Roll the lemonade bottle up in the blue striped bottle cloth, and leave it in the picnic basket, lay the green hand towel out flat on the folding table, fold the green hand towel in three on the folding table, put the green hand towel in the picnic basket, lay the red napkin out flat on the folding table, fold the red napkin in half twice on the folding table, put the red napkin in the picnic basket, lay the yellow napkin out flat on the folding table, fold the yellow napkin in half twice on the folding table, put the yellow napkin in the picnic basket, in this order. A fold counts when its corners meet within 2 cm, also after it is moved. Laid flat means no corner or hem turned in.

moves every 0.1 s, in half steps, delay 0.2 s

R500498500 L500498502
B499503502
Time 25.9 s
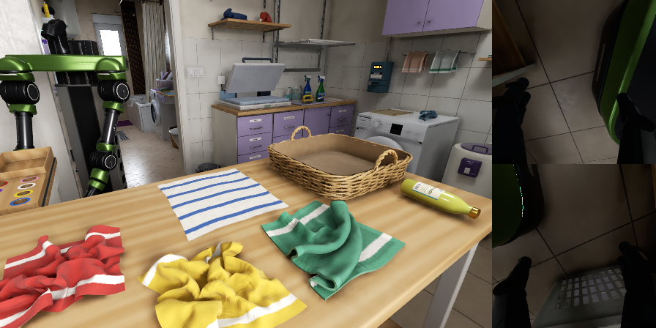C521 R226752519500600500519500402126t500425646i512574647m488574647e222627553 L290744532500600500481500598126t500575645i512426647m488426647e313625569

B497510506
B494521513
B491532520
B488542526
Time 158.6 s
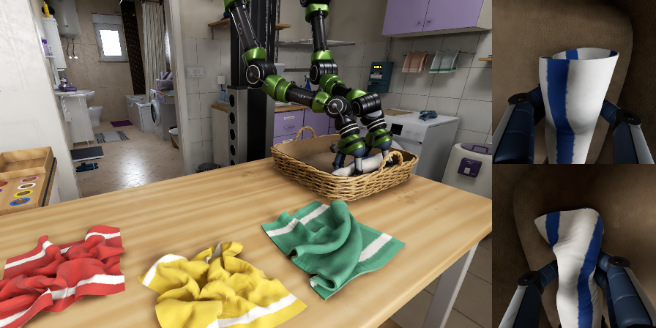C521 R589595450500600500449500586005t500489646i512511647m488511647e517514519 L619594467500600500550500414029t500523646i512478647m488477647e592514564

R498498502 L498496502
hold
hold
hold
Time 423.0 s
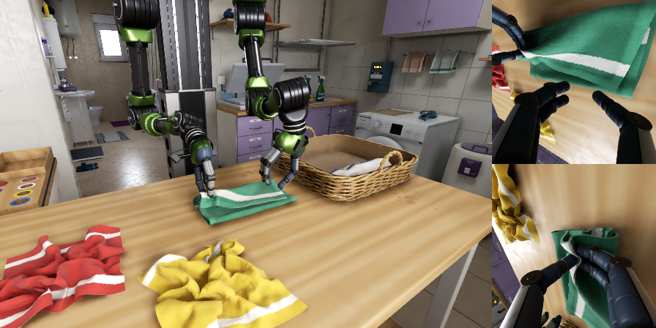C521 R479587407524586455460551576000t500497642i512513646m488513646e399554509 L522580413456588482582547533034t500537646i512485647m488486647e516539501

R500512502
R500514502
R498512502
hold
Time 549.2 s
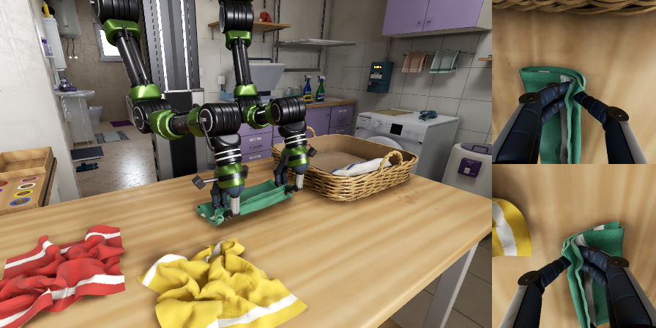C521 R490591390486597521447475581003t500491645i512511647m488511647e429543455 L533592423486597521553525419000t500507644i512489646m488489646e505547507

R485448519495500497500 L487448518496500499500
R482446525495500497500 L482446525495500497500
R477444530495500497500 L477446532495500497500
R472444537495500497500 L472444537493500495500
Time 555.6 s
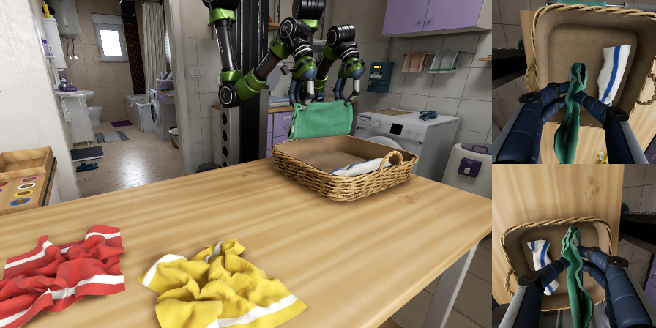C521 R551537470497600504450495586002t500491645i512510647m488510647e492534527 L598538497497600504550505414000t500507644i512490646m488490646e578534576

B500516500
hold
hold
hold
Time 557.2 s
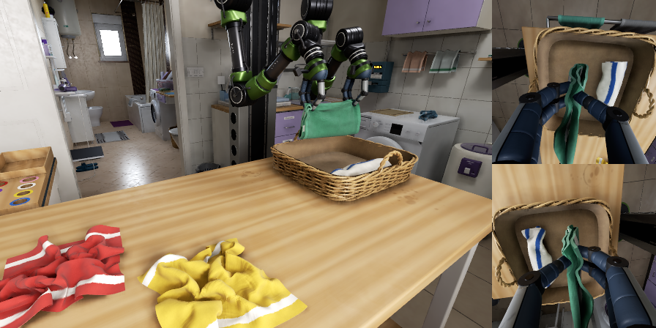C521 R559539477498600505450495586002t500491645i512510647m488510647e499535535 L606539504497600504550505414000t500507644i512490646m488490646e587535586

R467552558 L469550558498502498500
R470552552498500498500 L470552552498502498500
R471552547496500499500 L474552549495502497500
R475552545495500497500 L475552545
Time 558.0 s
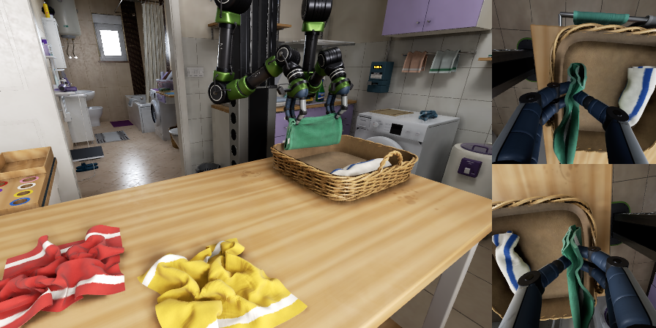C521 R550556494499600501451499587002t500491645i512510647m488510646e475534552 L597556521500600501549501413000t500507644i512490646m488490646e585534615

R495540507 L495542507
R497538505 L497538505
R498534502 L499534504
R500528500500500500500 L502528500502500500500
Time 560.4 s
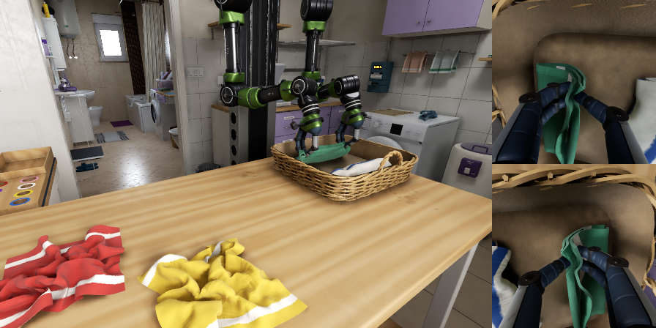C521 R559582478492599515451483586002t500491645i512510647m488510647e491535542 L606583505491599515549517415000t500507644i512490646m488490646e586535596

R506528489 L507530491496500499500
R505526491496500499500 L505526491496500499500
R503524493496500499500 L503524495495500497500
R501522496493500497500 L503522495495500497500
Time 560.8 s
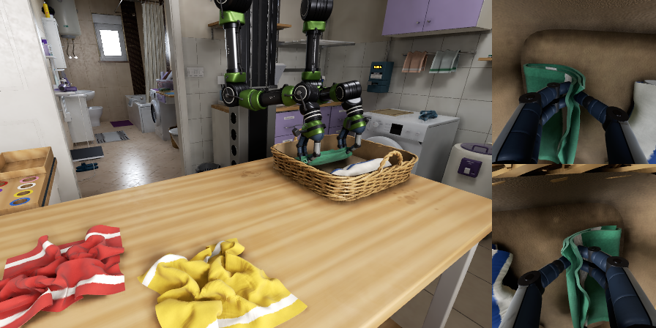C521 R561588476492599514451484586002t500491645i512510647m488510647e492535541 L608588502492599514549516414000t500507644i512490646m488490646e586535594

R502518498 L502518498495500497500
R500512500495500497500 L500512500
hold
L500502502498500498500
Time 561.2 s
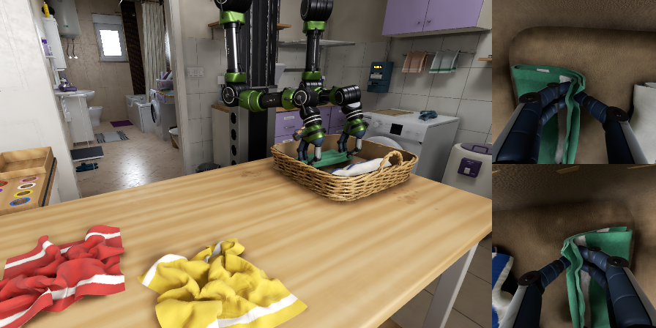C521 R561591474493599512451487586002t500491645i512510647m488510647e492535541 L608591501493599512549514414000t500507644i512490646m488490646e586535595

hold
hold
hold
hold
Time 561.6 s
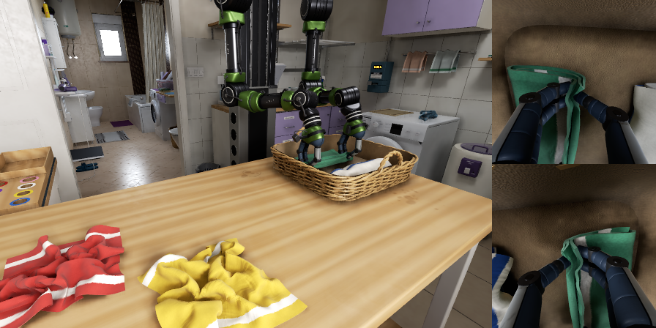C521 R561592474494599511451488586002t500491645i512510647m488510647e492535541 L608592501494599511550512414000t500507644i512490646m488490646e586535595

hold
hold
L500500502
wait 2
R500500500t500524486i500480490m500480490 L502500500t500478486i500521490m500519491
R502500498t500507495i500495496m500495496 L502500498t500496496i500505497m500504497
R503500495t500485500i500514500m500514500 L503500495t500517501i500486500m500486500
R503500493t500478501i500520500m500520500 L503500493t500524502i500479501m500479501
R503500493t500476501i500522500m500522500 L505500493t500526502i500477501m500478501
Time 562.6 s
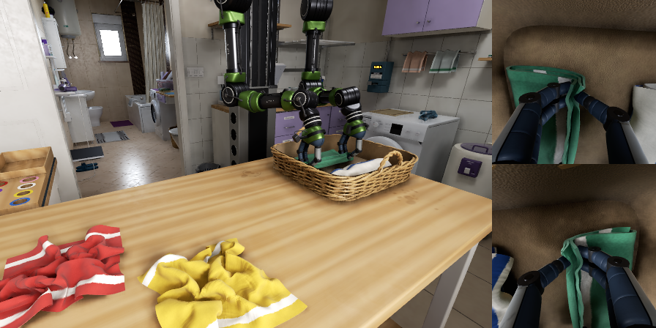C521 R562592474494599511450488586004t500490644i512511646m488511646e492535541 L609592501494599510550512414002t500509644i512490646m488489646e586535595

R503500493t500485500i500513500m500513500 L503498493t500515501i500486501m500487501
R503500493t500495500i500505500m500505500 L503498495t500505500i500495500m500496500
R503498493t500501500 L503498495t500499500
R503498493t500504500i500497500m500497500 L503498493
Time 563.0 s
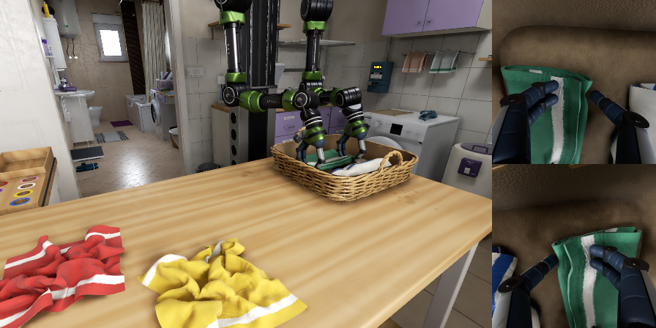C521 R562592473494599511450488586048t500466645i512532646m488532646e493535540 L610593500494599511549512414048t500534646i512468647m488468647e586535594

R503498493t500511498i500492499m500492499 L503498493
R503498493t500516496i500487497m500487497 L503498493
R505498493t500511497i500490498m500491498 L503500493
R505498495t500504500i500495500m500495500 L503500493
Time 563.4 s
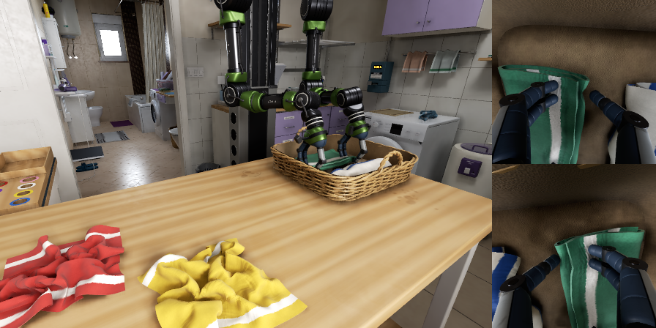C521 R563592471494599511450488586037t500473644i512528646m488528646e494535539 L610592498494599510549512414047t500532646i512468647m488469647e587535592

R503498495 L503500495
R503500495t500498502 L503498495
R503500493i500500501m500500501 L503498495
Rt500498501 L503498495
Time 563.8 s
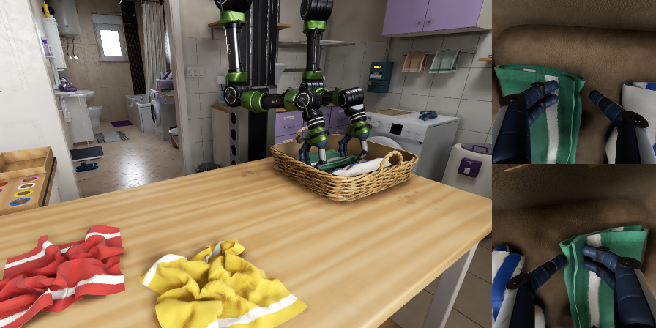C521 R564592470494599511451488586023t500480643i512521645m488521645e495535539 L611593497494599511550512414047t500532646i512468647m488469647e587535591

hold
Rt500499501
hold
R498498502
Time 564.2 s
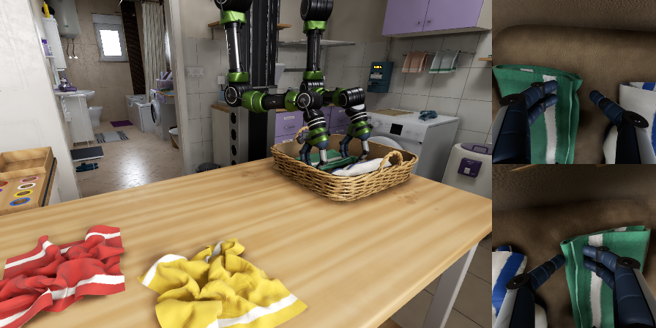C521 R564592469494599511451488586026t500478644i512521646m488521646e495535538 L611592496494599510550512414047t500532646i512468647m488469647e587535590

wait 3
R500496502 L498494502
R500492502 L498490502
R500484502t500499500 L498484502
R498478502 L498480502
R498474502t500496501i500505501m500505501 L498474502
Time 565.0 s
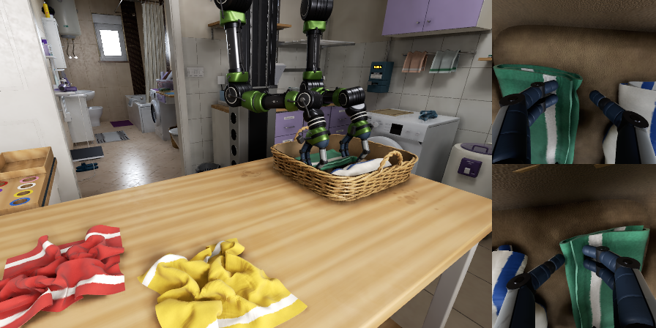C521 R564592469494599511451488586026t500478645i512521646m488521646e495535538 L611592496494599510550512414047t500532646i512468647m488469647e587535590

R498468502t500491501i500510501m500510501 L498470502
R498462502t500491500 L498462502
R497454505t500494500 L499454504
R497444505 L497444505
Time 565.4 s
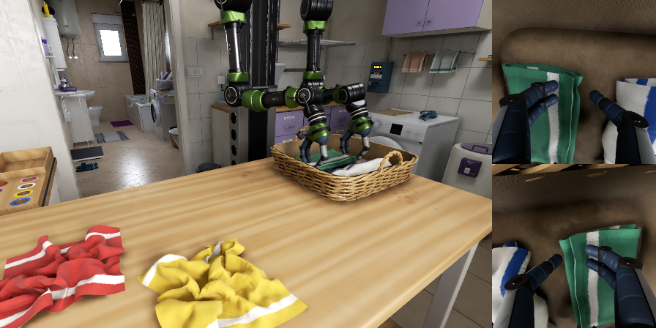C521 R564588470494599511451488586037t500472646i512526647m488527647e495535538 L611588497494599510550512414047t500532646i512468647m488469647e587535590

R495442507 L497440507
R497454507 L497454507
L497472505
hold
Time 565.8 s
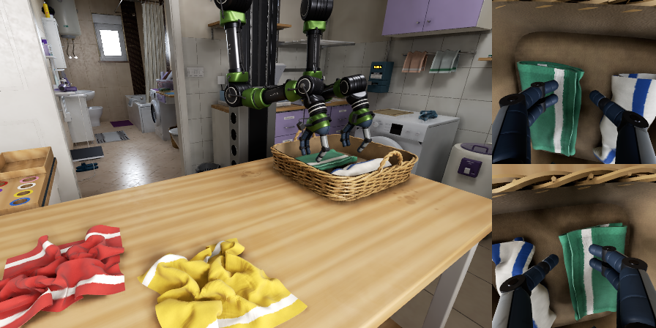C521 R564580470494599510450488586045t500468646i512530647m488531647e495535538 L611580497494599510549512414047t500532646i512468647m488469647e587535590

hold
hold
hold
R500514500502500502500t500501500i500499500m500499500 L498516502502500502500t500498500i500502500m500502500
R500530498 L498532502t500493498i500506499m500505499
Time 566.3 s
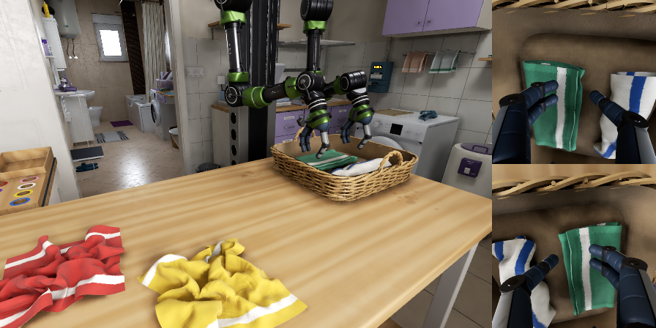C521 R564577470494599511450488586045t500468646i512530647m488531647e496535538 L611577497494599510549512414047t500532646i512468647m488469647e587535590

R500544498505500503500 L498546502505500503500t500497499i500503499m500502499
R502550498505500503500 L498550502505500503500t500501500i500501500m500501500
R502552498505500503500 L496550503505500503500t500503501m500499501
R502550498505500503500 L496548503505500503500
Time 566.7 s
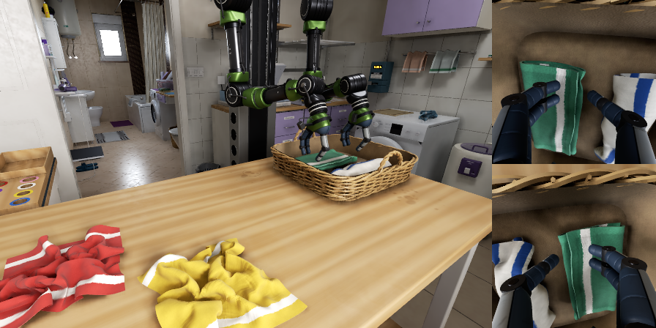C521 R564581470493599512451486586044t500469646i512530647m488530647e496535537 L611581497493599512549513414039t500528645i512472646m488472646e587535590

R500536500 L496536503i500499500
hold
hold
hold
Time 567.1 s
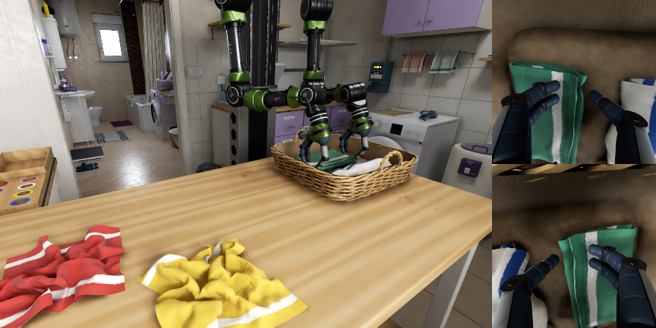C521 R564589469491599515451483585044t500469646i512530647m488530647e497535536 L610589498491599515549517415043t500531645i512471647m488471647e587535589

hold
hold
R498502500 L500502502
R498504500 L500504502
R498506500 L500506502
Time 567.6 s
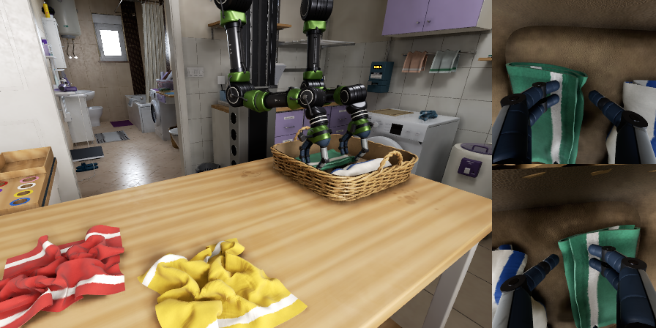C521 R564590470491599515451483585044t500469646i512530647m488530647e497535536 L610590498491599515549517415043t500531645i512471647m488471647e587535589

R500506502 L498506502
R500506502 L498508502
R500506502 L498508502
R500508502 L498508500
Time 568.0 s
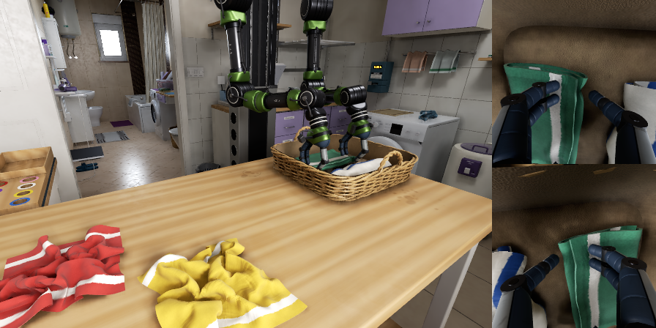C521 R564591469491598515451483585044t500469646i512530647m488530647e497535536 L610591498491599515549517415043t500531645i512471647m488471647e587535589

R498508502 L498506500
R498508502 L500506500
R498508502 L500508502
R498508502 L500508502
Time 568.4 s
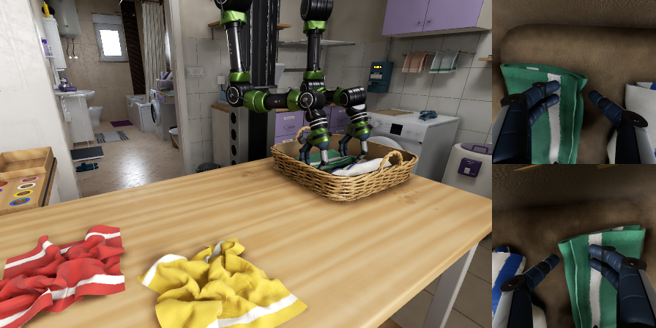C521 R564592469491599515451483585044t500469646i512530647m488530647e497535536 L610592497491599515549517415043t500531645i512471647m488471647e587535589

R498508502 L498508502
R498508500 L498508502
R498508500 L498508502
R498508502 L500508502
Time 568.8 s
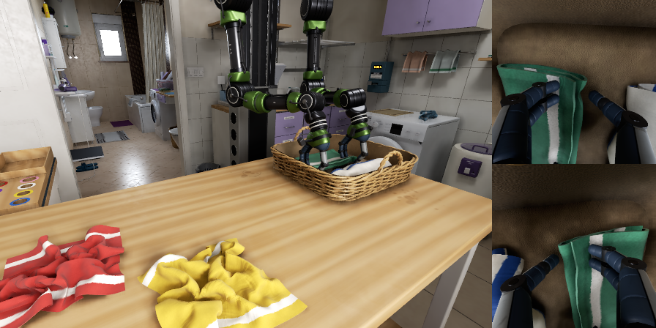C521 R564594470491599515451483585043t500469646i512529647m488530647e497535536 L610594498491599515549517415043t500531645i512471647m488471647e587535589

R498498502 L498498502
Ri500500499
hold
hold
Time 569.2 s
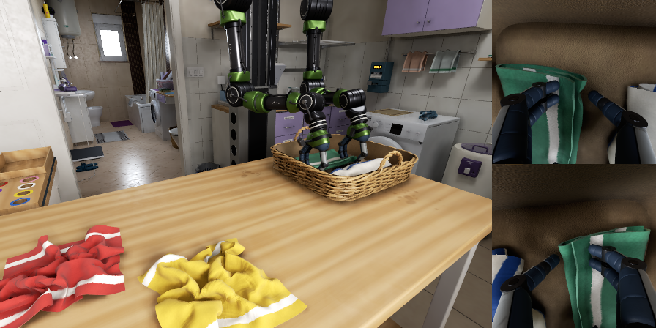C521 R564594469491599514451483586043t500469646i512530647m488530647e497535536 L610594498491599514549517414043t500530645i512471646m488471647e587535589

hold
Rm500499499 Lm500500499
Ri500499500 L500500502
R500502502 L500502502
Lm500499500
R500504502i500500501 L498502502
L498504502
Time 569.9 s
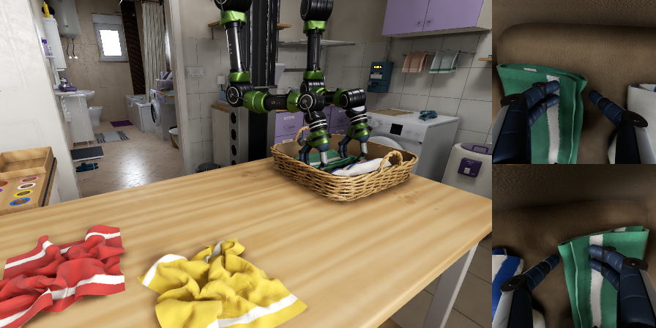C521 R564594470491599515451483585043t500469646i512529646m488529646e497535536 L610594498491599515549517415043t500531645i512471646m488471646e587535589

Li500500501
Rm500500501 Lm500499501
hold
R498502502502500500500
hold
Rt500499500i500499500
hold
Li500500499
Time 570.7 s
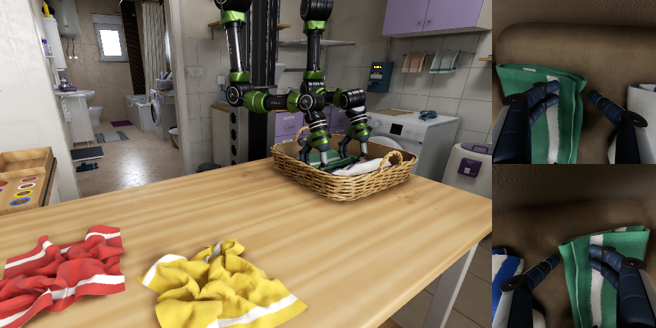C521 R564594469491599515451483585042t500470645i512530647m488529647e497535536 L610594498492599514549517415042t500530645i512471647m488470647e587535589

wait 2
Lt500502501m500500501
Lm500500501
Ri500500499 Lm500500501
Rm500501499 Lm500500499
Rt500500501i500498499m500498499 Lt500499500m500503499
R499502504t500509500i500489500m500490500 L499502504502500502500t500490500i500509500m500512499
R497502505502500502500t500512500m500489500 L497502507504500501500t500488500i500511500m500512500
R495504507t500511500i500489501m500489501 L497502507i500511500
R495502507505500503500t500508497i500494498m500493498 L497502507504500501500i500505500
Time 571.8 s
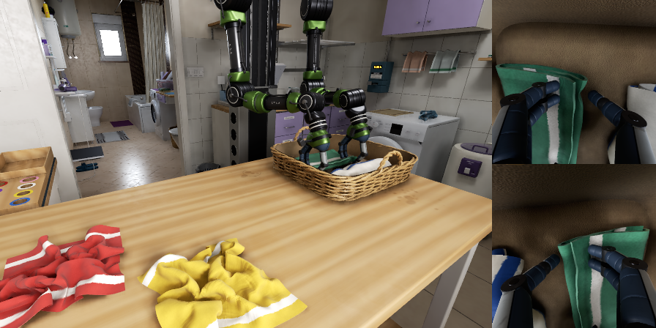C521 R564594470492599515451483585039t500471646i512527646m488527646e497535536 L610594498491599514549517414039t500528646i512471646m488473647e587535589

R497500507t500519492i500484494m500483494 L497502507505500503500i500505500
R497500507505500503500t500527486i500477490m500477490 L497502507505500503500t500493498i500506499m500507498
R497502507504500501500t500522490i500481493 L495502507505500503500t500483493i500513496m500514495
R495500507504500501500t500514493i500486495m500486495 L495500507504500501500t500478490i500517494m500518493
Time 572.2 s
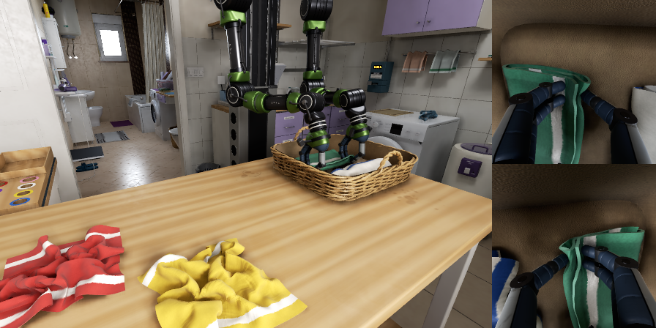C521 R563594471490598517451480585014t500486643i512517645m488517646e498535536 L610594499490598517549519415021t500519646i512480647m488481647e588535588

R495500509504500501500t500511496i500489497m500489497 L495500509504500501500t500486494i500512496m500513496
R495500509505500503500t500508497i500491498m500492498 L495500509504500501500t500496499i500505499m500507498
R495502509t500506498i500494498m500494498 Lt500499500i500502499m500504499
Rt500503499i500496499m500496499 L497502507t500501501i500501500m500502500
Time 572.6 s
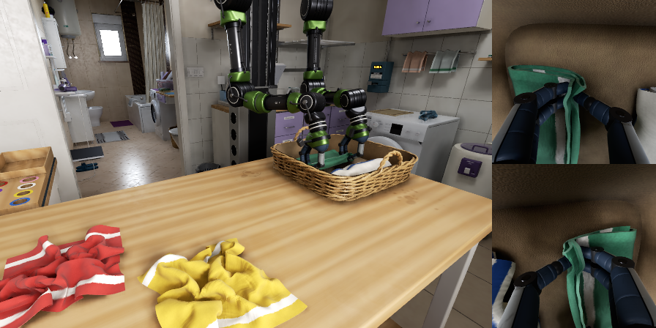C521 R563594471489598519451478585004t500491641i512513644m488512644e498535535 L609594500489597520549522416003t500507642i512487645m488487645e588535588

Rt500501501i500498500m500498500 Lt500502501i500499500m500501500
Rt500499501i500499500m500500501 Lt500502502i500498501m500500501
Rt500498502i500500501m500501501 Lt500502502
Lt500502501i500498501m500499500
Rt500499501i500501501 Lt500501501m500499501
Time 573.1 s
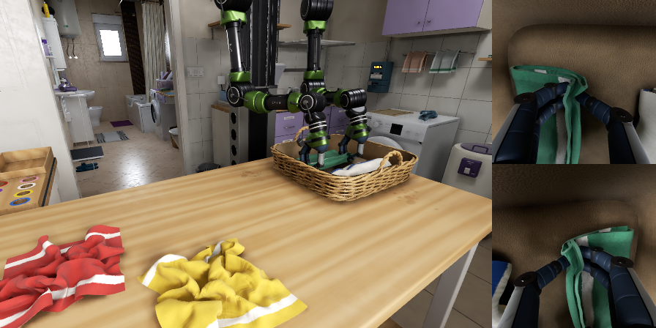C521 R562594472488597521452476584007t500488643i512513645m488512645e498535535 L609594500489597521548524416007t500511644i512487645m488488646e588535588

hold
Rt500500501m500501501 Li500498501
R498502502495500497500m500502501 L499502504496500499500
R497500505489500494500 L497500505489500494500
R497500507482500489500m500501501 L497500507482500491500
R495498507478500487500 L497500507478500487500
R495500507475500486500 L497500507475500486500
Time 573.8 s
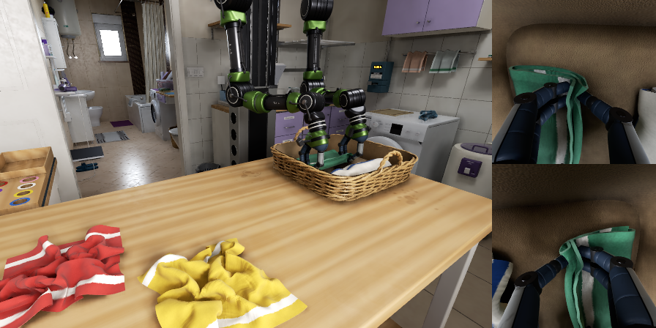C521 R562594472490598518451479585010t500486646i512513646m488513646e497535536 L609594500490598518549520415009t500513645i512486645m488488646e587535589

R495500507475500486500 L497500507475500486500
R497500505475500486500 L497500507475500486500
R497502505476500488500 L497502507478500487500
R497502505482500489500 L497502505482500489500
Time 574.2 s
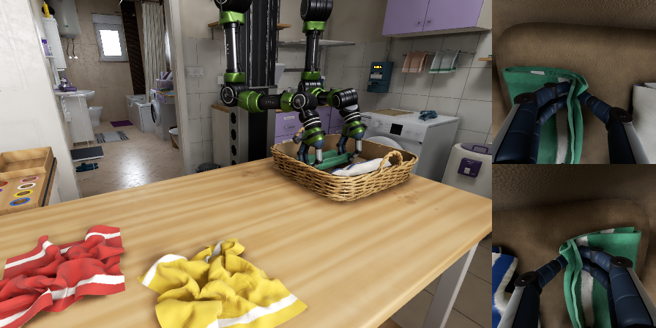C521 R562594473497600505450494587010t500486646i512513646m488512646e491535542 L608594501497600505550506413009t500513645i512486645m488488646e586535597

hold
L498504502493500497500
hold
R500504500498500500500
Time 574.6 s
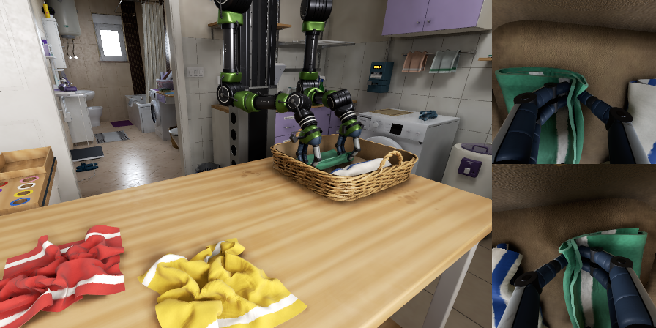C521 R562593473502600496450504587010t500486646i512513646m488512646e486535546 L608593501502600496550495413009t500513645i512486645m488488646e585535603

hold
hold
hold
hold
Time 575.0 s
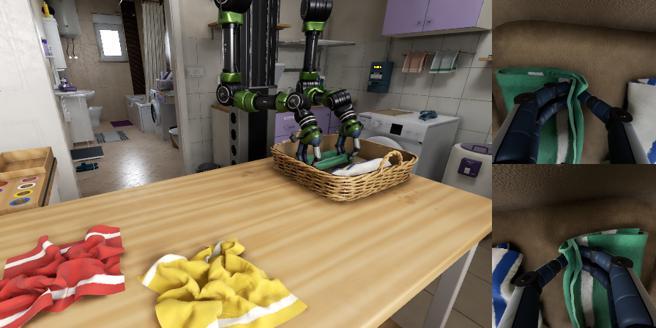C521 R562593473502600496450505587010t500486646i512513646m488513646e486535546 L608593501502600495550495413009t500513645i512486645m488488646e584535604

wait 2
Rt500503499i500499500m500499500 Lt500498499i500500501m500501500
R498504502t500511495i500492498m500493497 L498502502t500490495i500506498m500507497
R497502505t500521489i500484494m500485493 L499502504t500480490i500514495m500515494
R497502505t500527484i500478490m500478490 L497502505t500474484i500520491m500521490
R497502505 L497500505
Lt500477486
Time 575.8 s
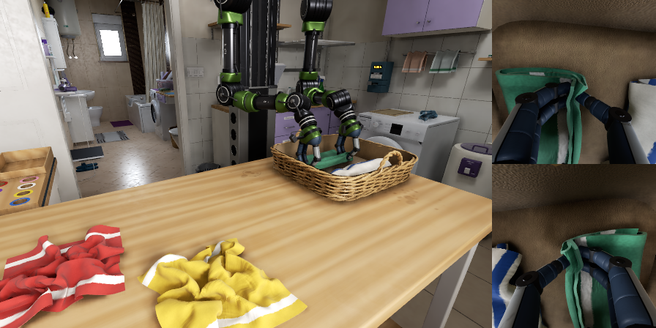C521 R562593473502600496450505587004t500490644i512511645m488511645e486535546 L608594501502600495550495413002t500509643i512489645m488489645e584535604

Rm500481491 L498502502
hold
hold
hold
hold
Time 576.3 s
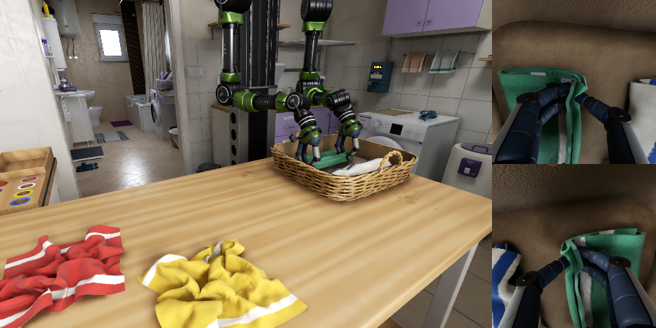C521 R562593474502600496450505587003t500490644i512510645m488510645e485535547 L608594502503600495550495413001t500508643i512490644m488490645e584535605

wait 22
R498494502504502501500 L500492502504500501500
R498486502509502505500 L500484502509500505500
R498478502511500506500 L498476502513500506500
R497470505513500508500 L499470504515500508500
R495464507513500508500 L495464507513500508500
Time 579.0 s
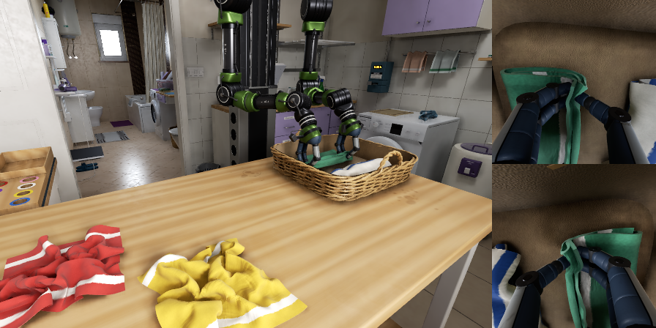C521 R561592474501600498451502587002t500490644i512510645m488510645e486535546 L608592502501600498550498413001t500508643i512490644m488490645e584535604

R494458511513500506500 L494458511513500508500
R490458516513500506500 L490456516513500508500
R489456520513500506500 L489456520513500508500
R487456522511500506500 L489456522511500506500
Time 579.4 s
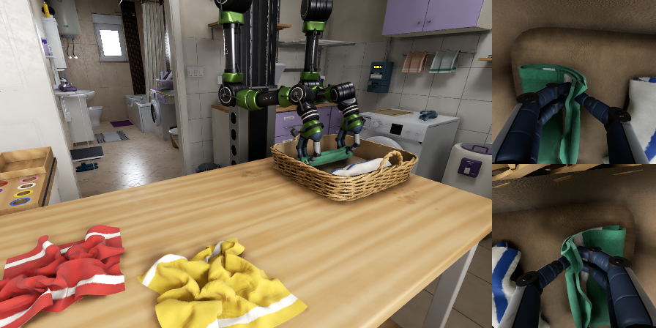C521 R561587475497600506451494587002t500490643i512510645m488510645e488536544 L607587503497600506550506413001t500507642i512490644m488490645e585536600

R486456525509500507500 L487456522509500505500
R484458527 L486458527
R481458532 L483458529505500503500
R480460536502500502500 L481460534
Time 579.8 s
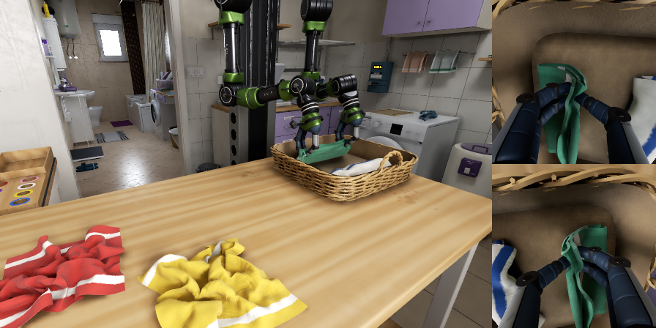C521 R559580478494599511451487586002t500491643i512510645m488510645e489536543 L605580506494599511549513414001t500507642i512490644m488490645e585536599

R478462538 L480462536
R478466538 L480466536
R480468538500500500500 L480468536500500500500
R480472538498500498500 L480470536498500498500
